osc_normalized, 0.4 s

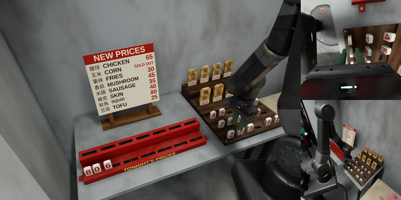R 328 67 59, -1 0 -100, 93 36 -1, 28. Base. Camera -294 399 685, 79 5 -61, 3 -100 -5

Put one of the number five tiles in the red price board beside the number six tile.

[0.045, -0.135, -0.028, 0.000, 0.000, 0.000, 0.49, 0.000, 0.000, 0.000]
